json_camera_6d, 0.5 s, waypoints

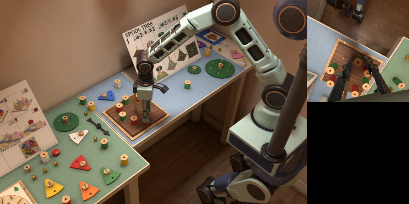R -30 48 1455, 1 71 70, -10 70 -71, 46. Base. Camera 1125, 0 -71 -70
{"arm": {"position": [-0.030, 0.048, 1.455], "rotation": [0.995, 0.064, -0.074, -0.097, 0.698, -0.709], "gripper": 0.046}, "base": [0.000, 0.000, 0.000]}

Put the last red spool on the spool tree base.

{"arm": {"position": [-0.053, 0.077, 1.370], "rotation": [0.997, 0.048, -0.064, -0.079, 0.699, -0.711], "gripper": 0.046}, "base": [0.000, 0.000, 0.000]}
